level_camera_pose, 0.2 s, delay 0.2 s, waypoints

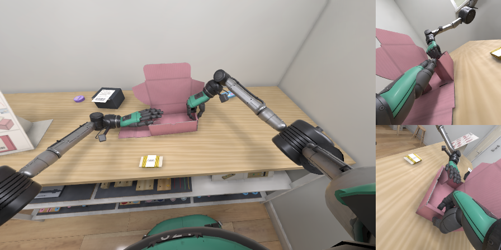R 37 437 447, -1 100 -2, -99 -1 -10, 2, tips 15 32 123, 17 54 122, 7 44 65, -10 42 57, -22 41 52. L -185 485 411, 61 79 11, -74 61 -27, 28, tips 49 -106 75, 26 -143 97, 4 -153 102, -18 -145 97, -40 -123 85. Base. Head -8 43. Camera 487, 1 74 67, 100 -1 0
R509609362499600498401499490002t500500500i500500500m500500500r500500500l500500500 L454621353561579511426561473028t500500500i500500500m500500500r500500500l500500500 B500500500 E500500

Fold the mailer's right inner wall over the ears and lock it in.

R510610362498600497401498490014t501493501i498517503m500497506r500499504l501498504 L454624353559580510424559472031t501503505r500500499l499503503
